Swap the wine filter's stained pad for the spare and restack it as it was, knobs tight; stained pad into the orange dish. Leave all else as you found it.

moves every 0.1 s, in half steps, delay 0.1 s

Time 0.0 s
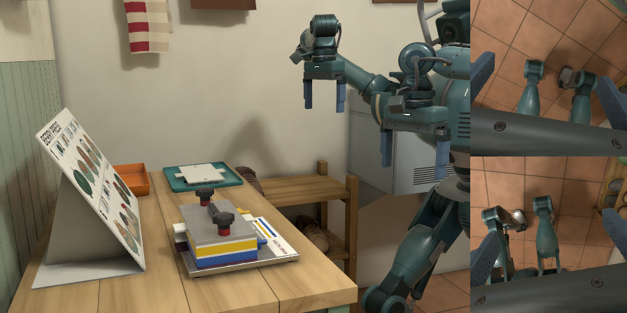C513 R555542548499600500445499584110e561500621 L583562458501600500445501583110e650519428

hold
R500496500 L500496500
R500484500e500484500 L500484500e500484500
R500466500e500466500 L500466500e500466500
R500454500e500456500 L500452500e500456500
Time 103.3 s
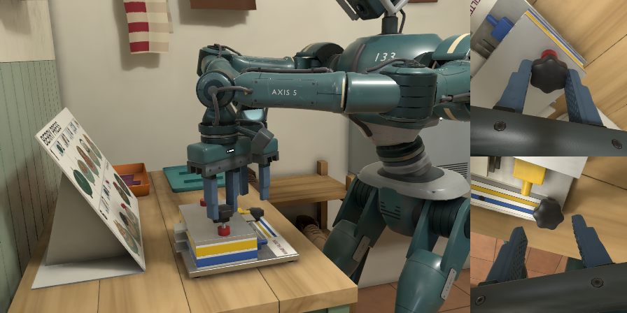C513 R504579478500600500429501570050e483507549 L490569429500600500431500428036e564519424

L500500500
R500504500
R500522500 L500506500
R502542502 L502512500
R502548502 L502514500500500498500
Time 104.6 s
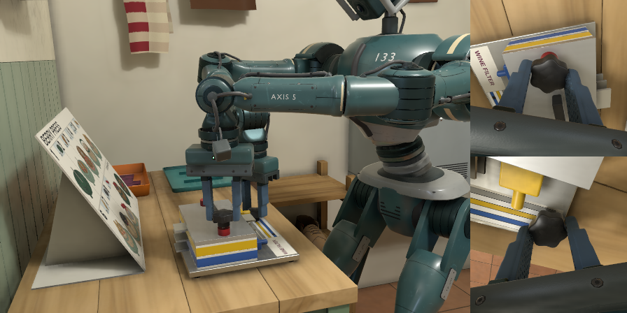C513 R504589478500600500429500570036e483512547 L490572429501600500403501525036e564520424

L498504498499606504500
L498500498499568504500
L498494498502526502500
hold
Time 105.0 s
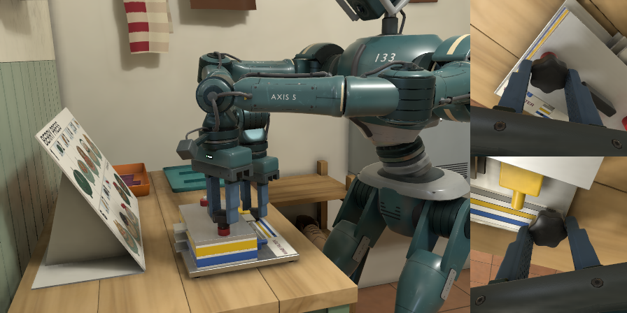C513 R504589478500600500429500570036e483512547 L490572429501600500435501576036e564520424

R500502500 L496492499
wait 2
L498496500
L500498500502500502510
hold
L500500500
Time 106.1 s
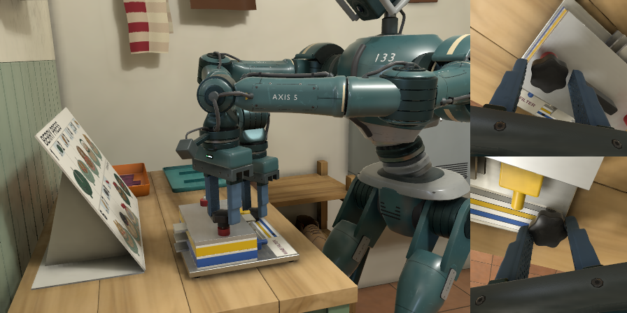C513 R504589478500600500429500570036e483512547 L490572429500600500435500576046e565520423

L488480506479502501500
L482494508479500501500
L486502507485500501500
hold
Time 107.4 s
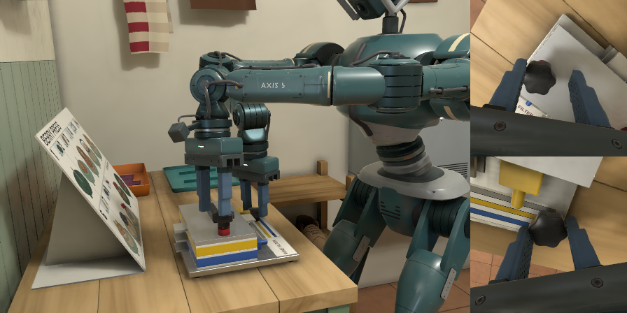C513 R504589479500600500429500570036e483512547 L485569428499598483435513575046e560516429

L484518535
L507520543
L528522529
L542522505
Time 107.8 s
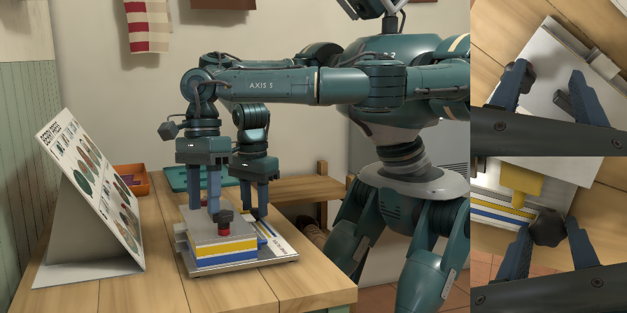C513 R504589478500600500429501570036e483512547 L482569433499598481436513575047e557516433

L535522481
L518520463
L492518461
L472516469
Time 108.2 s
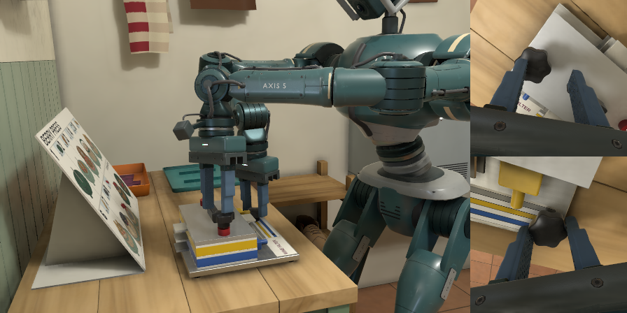C513 R504589479500600500429500570036e483512547 L487569433498598482436513576046e562517427

L464514494
L467516517
L484516535
L507518543
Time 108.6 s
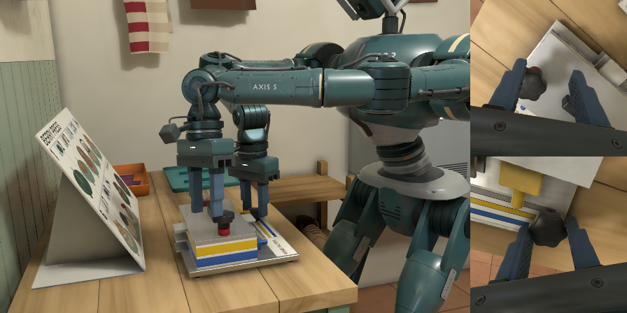C513 R504589478500600500429500570036e483512547 L482569429499598482435513575047e557517433

L528522529
L540522505
L535522481
L520520464
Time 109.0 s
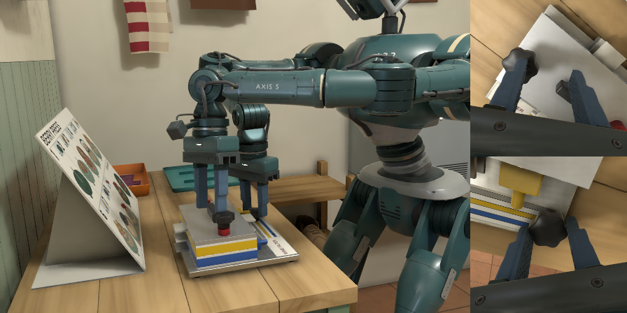C513 R504589479500600500429501570036e483512547 L485569434498598481436513576046e560517429

L494518462
L474516470
L464516494
L465516517
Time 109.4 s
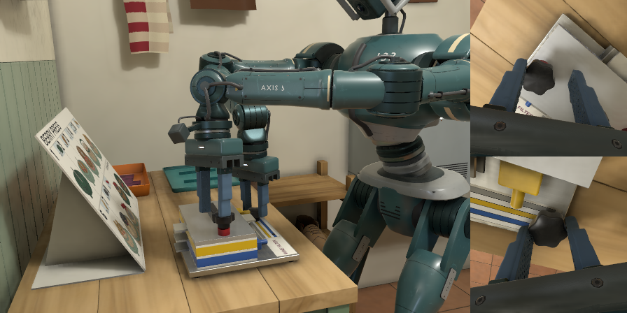C513 R504589479500600500429500570036e483512547 L485569428499598483435513575046e560518429

L484518535
L505518542
L528522529
L542522505
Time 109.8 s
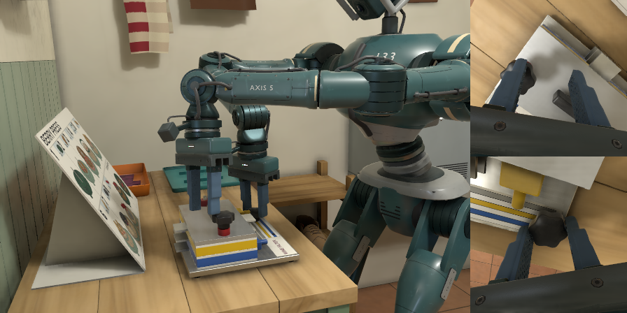C513 R504589478500600500429501570036e483512547 L482569433499598481436513575047e557518433

L535522479
L518520463
L492518461
L472516469
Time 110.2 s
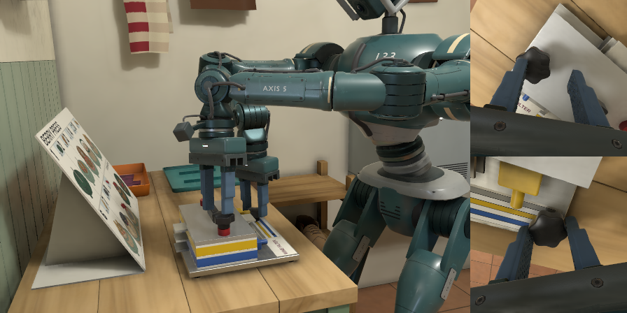C513 R504589479500600500429500570036e483512547 L487569432498598482436513576046e562519427

L464516494
L467516517
L484516535
L504518544
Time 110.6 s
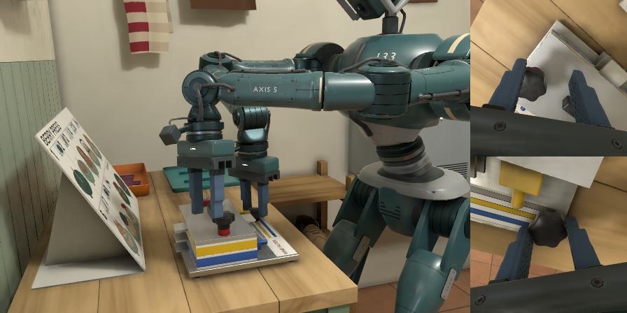C513 R504589478500600500429500570036e483512547 L482569429500598482435514575047e557519433

L528522529
L540522505
L533520481
L518520463
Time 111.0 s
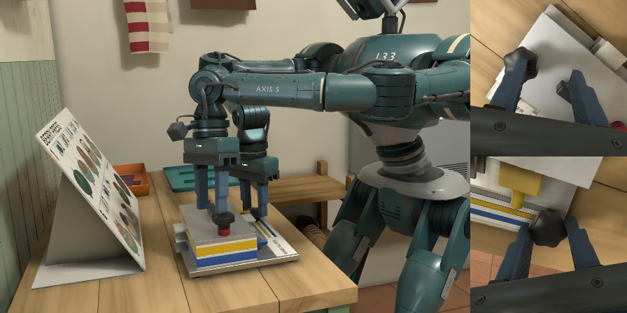C513 R504589479500600500429501570036e483512547 L485570434498598481436513576046e560519429

L494518462
L474516470
L464516494
L464516514
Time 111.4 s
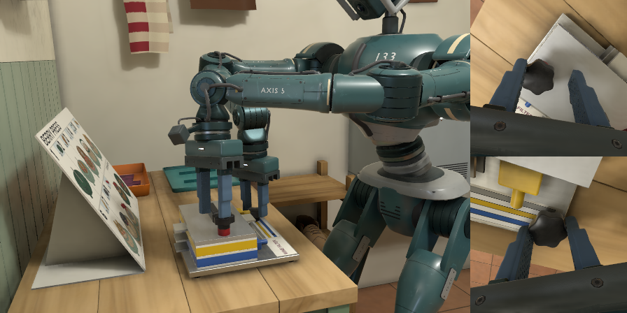C513 R504589479500600500429500570036e483512547 L485570429499598483435513575046e560519429

L476516517
hold
hold
L512500503512500501500
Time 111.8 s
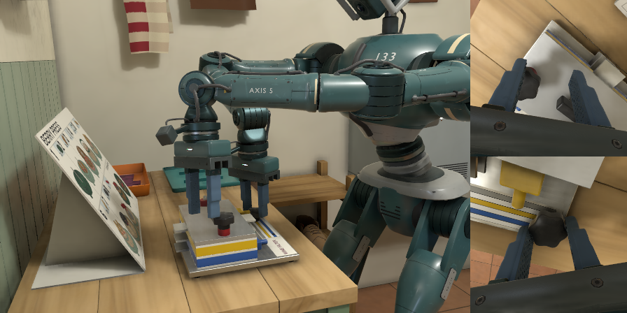C513 R504589478500600500429500570036e483512547 L481570430500598482435514575047e556519434

L531488499522500501500
L543488491526500502500
L543494491522500501500
L525512497515500499500
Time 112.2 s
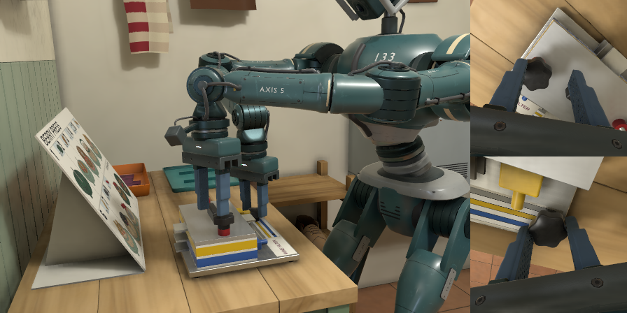C513 R504589478500600500429500570036e483512547 L487568429500600494435504576046e561520427

L508522500
L500520500
L500512500
hold
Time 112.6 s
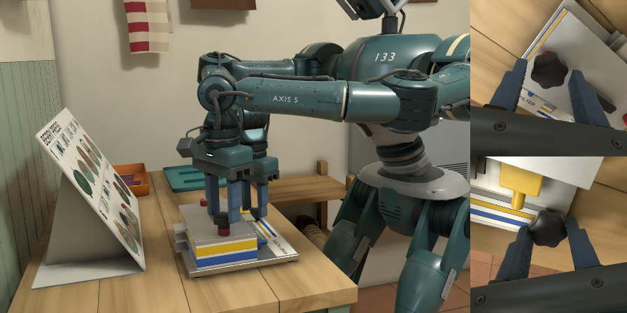C513 R504589478500600500429500570036e483512547 L490571429500600500435500576046e565523424

hold
L498500498500500500460
L498500500500500500460
L500500500500500500460
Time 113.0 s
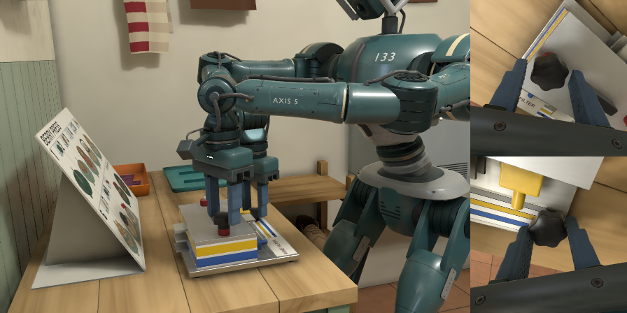C513 R504589478500600500429500570036e483512547 L490572429500600500435500576046e565523424

L502500500500500500462
L502500500500506500500
L500500500500532500500
L500500500500558500500
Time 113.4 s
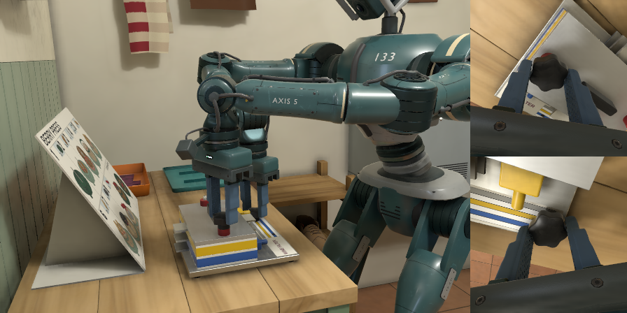C513 R504589478500600500429500570036e483512547 L490572429500600500436500576037e565523424

L502500500500572500500e498494500
L502500500500576500500
L502500500498576500500
L502500500498574500500
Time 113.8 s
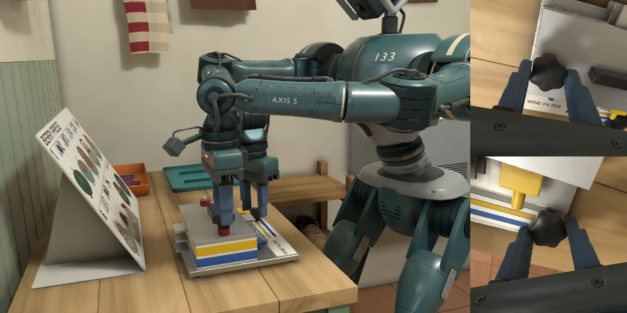C513 R504589478500600500429500570036e483512547 L490572429500600501479499598036e564523424

L502500500500556500500
R500500500 L500500500500498500500
L500500500500478500500
hold
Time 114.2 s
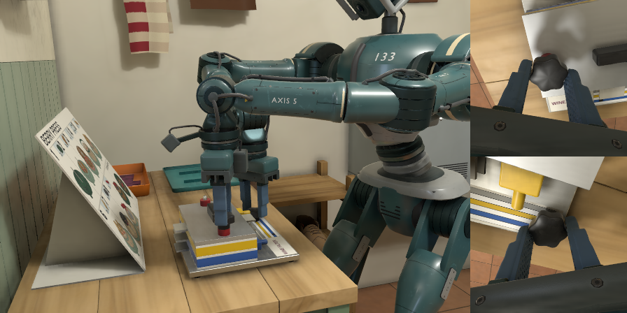C513 R504589478500600500429500570036e483512547 L490572429500600500510500600036e564523424

hold
hold
L500500500500496500516
hold
hold
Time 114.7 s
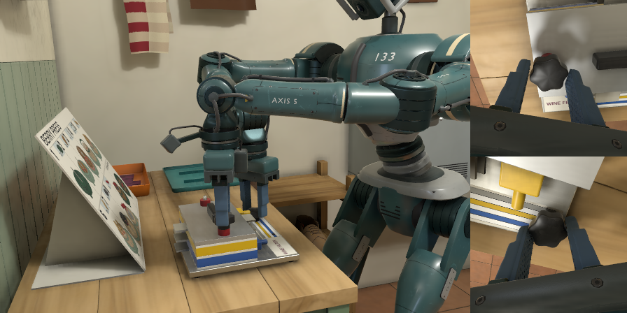C513 R504589478500600500429500570036e483512547 L490572429500600500505500600044e564523424

hold
hold
R500484500500498500500 L500484500
R500462500500494500500 L500462500
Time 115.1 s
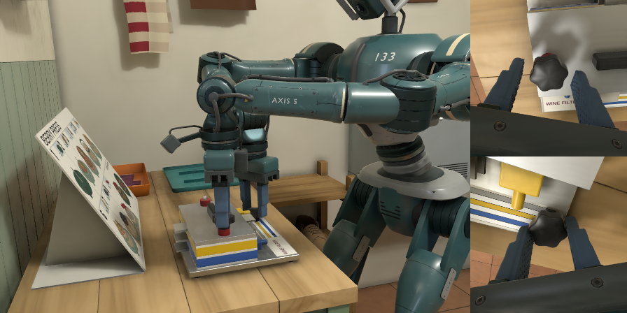C513 R504589478500600500428500570036e483512547 L490572429500600500504500600052e564523424

R490434498500490500500 L516444485
R475416492500486500500 L537440465
R452420485500484500500 L554452442
R427434478500482500500e502488502 L567470429e565486447
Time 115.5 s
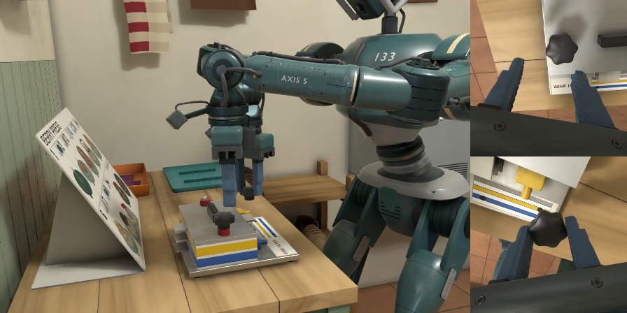C513 R501577478500600500424501565036e483506549 L493562426500600500504500600052e567519421

R412460472500482500500e505494487 L575482422e575490449
R409486469500484500500e508502475 L575482421e576494455
R426504475500488502500e507508477 L575484422e570496460
R452516485500492502500 L572484426498500500500
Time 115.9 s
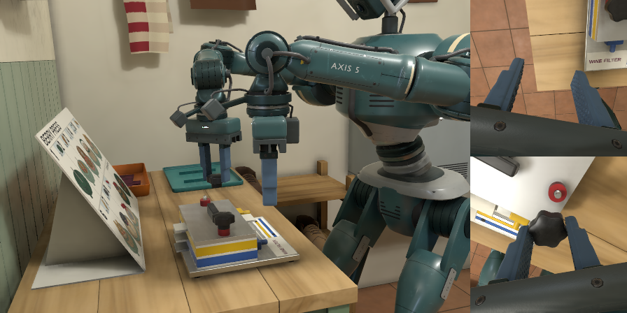C513 R482567471501600500416501554036e484505547 L511556407500600501504499600052e582517410

R477514493 L558488441
R493506496 L540490458
L521494478
L508498492
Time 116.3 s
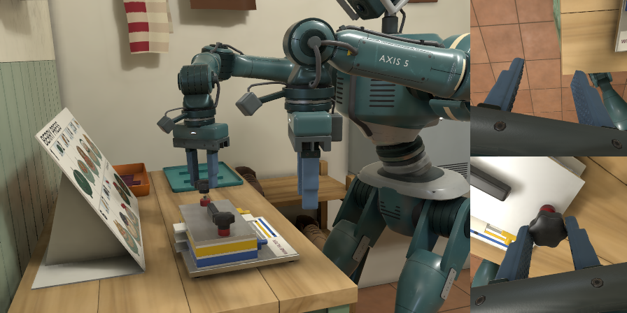C513 R477569470500600500414500552036e485507544 L522553396500600500504500600052e594516405

hold
L500500500
hold
R500504500
R502510500
